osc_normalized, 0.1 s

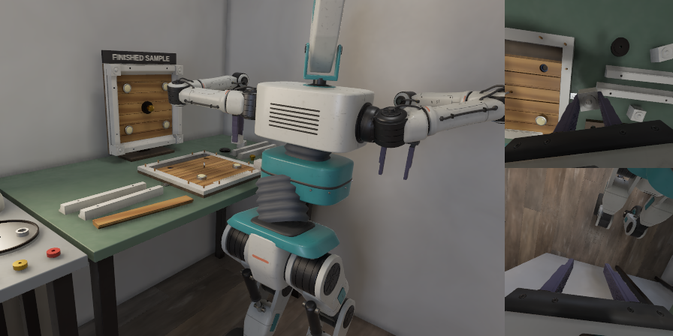R 334 -190 94, 0 0 -100, -14 99 0, 74. L 269 492 104, 1 0 -100, 96 28 1, 41. Base. Camera -956 -548 476, 75 58 -30, 62 -78 6

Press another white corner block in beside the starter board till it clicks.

[0.000, 0.000, 0.000, 0.000, 0.000, 0.000, -0.15, 0.000, 0.000, 0.000, 0.000, 0.000, 0.000, 0.49, 0.012, 0.000, 0.008]
